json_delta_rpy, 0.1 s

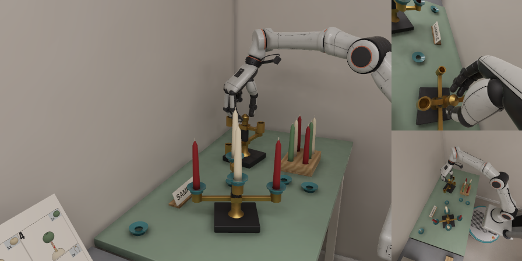R 739 -111 195, -10 -17 -98, 57 80 -19, 33, tips 21 39 177, 34 93 178, 10 94 178, -14 58 90, -30 55 84. Base. Camera 112 1088 627, 55 -76 -34, -82 -58 -3

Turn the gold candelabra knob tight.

{"arm": {"position": {"x": -0.4, "y": 0.6, "z": -1.8}, "rotation": {"roll": -0.3, "pitch": -0.3, "yaw": 6.6}}}
